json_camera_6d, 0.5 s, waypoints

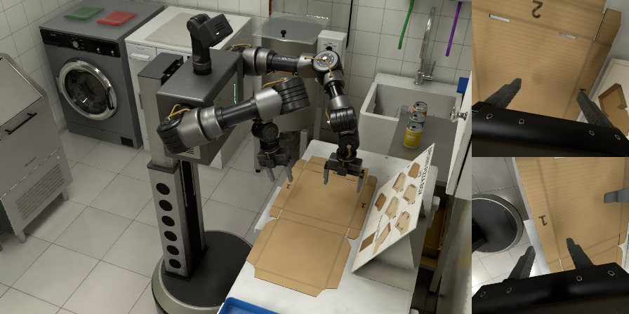R 168 78 1875, 32 82 48, 86 -3 -51, 62. L 386 101 1852, 3 79 62, 91 23 -34, 110. Base. Camera 1290, -3 -79 -61
{"right": {"position": [0.168, 0.078, 1.875], "rotation": [0.401, -0.576, 0.713, 0.859, -0.034, -0.510], "gripper": 0.062}, "left": {"position": [0.386, 0.101, 1.852], "rotation": [0.407, -0.571, 0.712, 0.913, 0.231, -0.337], "gripper": 0.110}, "base": [0.000, 0.000, 0.000]}

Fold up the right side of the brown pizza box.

{"right": {"position": [0.180, 0.114, 1.905], "rotation": [0.401, -0.576, 0.713, 0.860, -0.033, -0.510], "gripper": 0.062}, "left": {"position": [0.387, 0.137, 1.878], "rotation": [0.408, -0.571, 0.712, 0.913, 0.231, -0.337], "gripper": 0.110}, "base": [0.000, 0.000, 0.000]}
